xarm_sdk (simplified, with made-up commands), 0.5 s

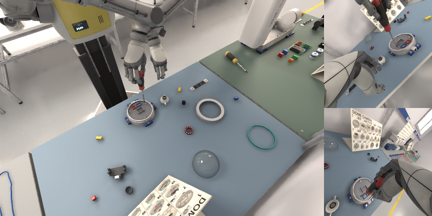R 521 48 214, 2 -1 -100, 53 -85 2, 26, tips 15 28 134, 25 70 135, 7 71 135, -11 65 132. L 432 193 93, 0 0 -100, -98 20 0, 42, tips 14 -22 134, 26 -80 135, 7 -80 135, -11 -44 71. Base. Camera 1014 -154 705, -50 31 -81, 57 82 -4
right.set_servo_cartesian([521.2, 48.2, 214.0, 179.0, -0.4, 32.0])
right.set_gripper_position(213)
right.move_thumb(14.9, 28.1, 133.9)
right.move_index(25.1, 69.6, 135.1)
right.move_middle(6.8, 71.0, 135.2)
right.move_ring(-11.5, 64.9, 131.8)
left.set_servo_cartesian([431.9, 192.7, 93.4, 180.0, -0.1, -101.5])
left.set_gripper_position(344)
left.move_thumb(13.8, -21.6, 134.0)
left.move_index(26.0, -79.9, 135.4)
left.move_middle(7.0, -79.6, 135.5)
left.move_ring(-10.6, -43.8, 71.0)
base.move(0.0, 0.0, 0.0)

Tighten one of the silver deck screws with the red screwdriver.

right.set_servo_cartesian([517.3, 49.5, 214.6, 178.9, -0.5, 96.2])
right.set_gripper_position(90)
right.move_thumb(7.9, 46.0, 128.9)
right.move_index(24.0, 59.5, 132.1)
right.move_middle(7.5, 65.0, 133.1)
left.set_servo_cartesian([431.8, 192.2, 93.6, 180.0, 0.0, -101.5])
left.set_gripper_position(343)
left.move_thumb(14.0, -21.6, 134.1)
left.move_index(26.0, -79.4, 135.3)
left.move_middle(7.0, -79.1, 135.4)
left.move_ring(-10.7, -43.8, 71.1)
base.move(0.0, 0.1, 0.0)
